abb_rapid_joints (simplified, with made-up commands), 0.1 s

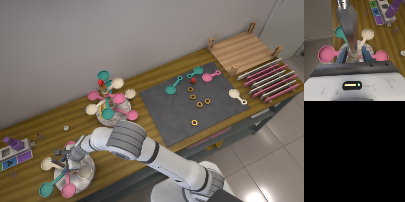R joints -47 40 106 99 26 51, 436 539 163, 7 71 -70, 100 -9 1, 45. Torso joints 611. Base. Camera 33 199 1193, 46 -17 -87, -42 -91 -5
MoveAbsJ [-46.6,39.8,105.8,98.7,26.2,51.0], v10, fine, tool0;
g_MoveTo 45.1;
Set_torso [611.2];
Set_base [0.0,0.0,0.0];

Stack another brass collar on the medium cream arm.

MoveAbsJ [-46.6,39.6,106.1,98.8,26.2,50.8], v20, fine, tool0;
